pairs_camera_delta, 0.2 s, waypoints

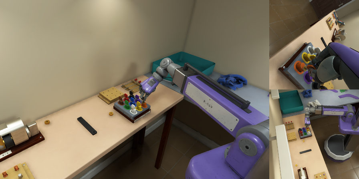R 56 51 1022, -31 64 70, -65 39 -65, 0, tips 15 40 122, 24 55 121, 6 54 123, -8 28 64, -17 31 56. Base. Camera 684, 8 -84 -54

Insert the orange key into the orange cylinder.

position x=-1 y=+6 z=+3 thumb thumb_x=+1 thumb_y=+14 thumb_z=-6 index index_x=-2 index_y=-6 index_z=-2 middle middle_x=+0 middle_y=-7 middle_z=-3 ring ring_x=+0 ring_y=+0 ring_z=-1 little little_x=+1 little_y=+0 little_z=+1 | base forward=+0 left=+0 turn_left=+0.0
